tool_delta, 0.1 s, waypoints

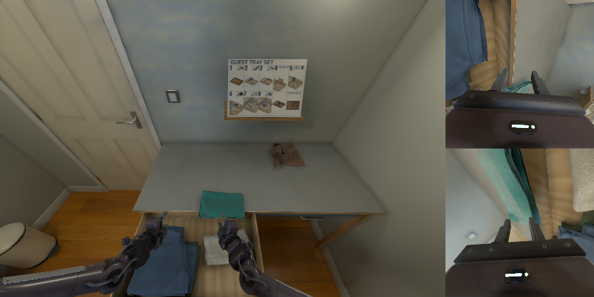R -5 754 292, -32 49 81, -30 76 -58, 39. L -270 720 279, 6 64 76, 0 -76 64, 50. Base. Head 0 43. Camera 1618, 0 68 73, 100 0 0

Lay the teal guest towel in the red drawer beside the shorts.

R530492485506509484500 L500500500501500500500 B501500500 E497500
